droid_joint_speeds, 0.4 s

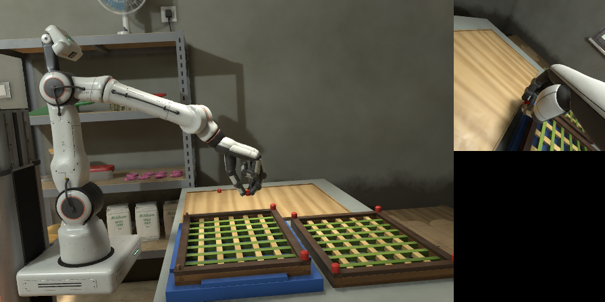R joints -3 -9 121 10 32 -33, 585 85 875, 9 3 -100, 96 26 10, 7, tips 21 52 176, 34 81 178, 9 80 177, -14 61 79, -31 60 72. Torso joints 291. Base. Camera 593 -1077 1171, -6 99 -14, 100 5 -6

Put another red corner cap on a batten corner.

[0.55, -0.25, 0.25, 0.43, 0.11, -0.68, 1.00, 0.000, 0.000, 0.000, 0.000, 0.000, 0.000, 0.000, 0.000, 0.000, 0.000, 0.000, 0.000, 0.000, 0.000, 0.000, 0.000, 0.000, 0.000, 0.000]
